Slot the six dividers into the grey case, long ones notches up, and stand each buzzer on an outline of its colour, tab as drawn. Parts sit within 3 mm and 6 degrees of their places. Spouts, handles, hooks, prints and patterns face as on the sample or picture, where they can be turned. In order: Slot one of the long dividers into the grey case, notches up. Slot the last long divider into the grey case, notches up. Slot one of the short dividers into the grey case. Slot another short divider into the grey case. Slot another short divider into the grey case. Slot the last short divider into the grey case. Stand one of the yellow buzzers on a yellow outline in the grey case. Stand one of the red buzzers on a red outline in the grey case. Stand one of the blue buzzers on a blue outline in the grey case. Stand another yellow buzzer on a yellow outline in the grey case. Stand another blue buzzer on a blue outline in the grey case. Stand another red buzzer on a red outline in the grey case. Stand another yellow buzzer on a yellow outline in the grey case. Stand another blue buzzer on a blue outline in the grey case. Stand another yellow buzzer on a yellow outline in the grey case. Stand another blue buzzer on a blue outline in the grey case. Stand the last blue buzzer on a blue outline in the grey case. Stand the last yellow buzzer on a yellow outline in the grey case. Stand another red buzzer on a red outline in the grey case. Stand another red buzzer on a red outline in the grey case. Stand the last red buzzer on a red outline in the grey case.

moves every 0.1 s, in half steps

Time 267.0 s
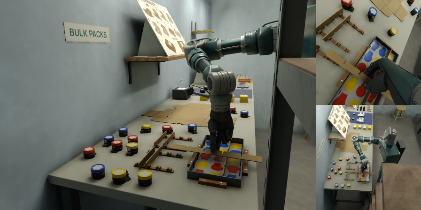C513 R543583431481587454533550580015t515532624i524562625m506562625r490540565l479539559e540506508

R502496499t500505500i500494500m500495500
Rt500505500i500494500m500495500
Rt500505500i500495500m500495500
Rt500505500i500494500m500495500
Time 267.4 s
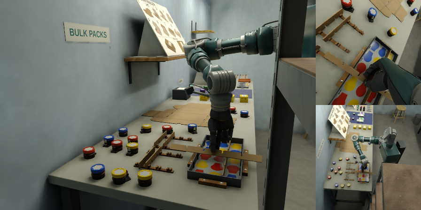C513 R543582431481587454533550580003t515537625i524555626m506555625r490540566l479539559e540506508

Rt500501500i500496500m500497500
Rt501506497i499497498m500498498r500500499
R501500497500498500500t501512495i498495497m500496497r500500497l500500498
Rt502516494i498495497m500496497l501500497
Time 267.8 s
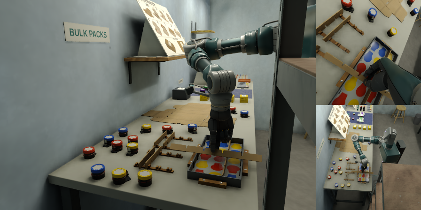C513 R543582431481587454533550580000t515539624i523553625m506554625r490540565l479539559e540506508

R501500497500502500500r500500497
Ri499494498m499495498r500500497l501501497
Rt501513496
Rr500500497l500500498
